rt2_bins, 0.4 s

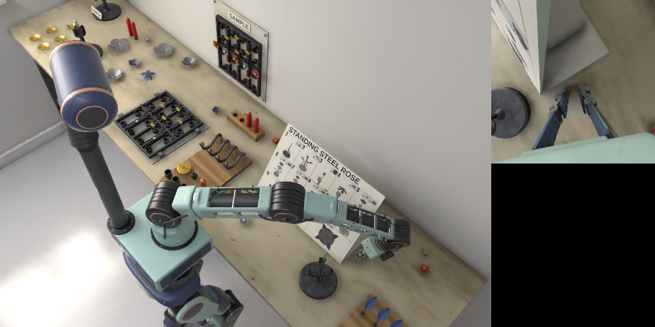R 479 -438 32, 8 26 -96, 95 -30 0, 22. Base. Camera -289 -684 1468, 41 45 -80, 73 -68 0

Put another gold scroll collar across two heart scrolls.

0 107 125 182 128 128 121 254 128 128 128
